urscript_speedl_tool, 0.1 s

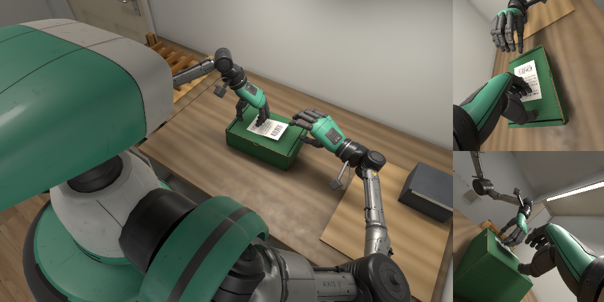R 187 623 579, -50 52 70, -50 -83 26, 47, tips 14 12 125, 21 74 126, 4 74 125, -13 74 122, -27 77 109. L 46 654 655, -11 99 3, -96 -12 26, 42, tips 15 -18 124, 21 -75 126, 4 -76 125, -12 -75 122, -27 -77 109. Base. Camera 1610, -4 78 63, 100 5 0

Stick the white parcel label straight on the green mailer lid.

speedl(in_tool([0.000, 0.000, 0.000, 0.00, 0.00, 0.00]), a=5) # right
rq_move(149) # right
set_thumb([0.003, 0.011, -0.001]) # right
set_index([0.000, 0.000, 0.000]) # right
set_middle([0.000, 0.000, 0.000]) # right
set_ring([0.000, 0.000, 0.000]) # right
set_little([0.000, 0.000, 0.000]) # right
speedl(in_tool([0.000, 0.000, 0.000, 0.00, 0.00, 0.00]), a=5) # left
rq_move(135) # left
set_thumb([0.000, 0.000, 0.000]) # left
set_index([0.000, 0.000, 0.000]) # left
set_middle([0.000, 0.000, 0.000]) # left
set_ring([0.000, 0.000, 0.000]) # left
set_little([0.000, 0.000, 0.000]) # left
set_base([0.000, 0.000, 0.00])
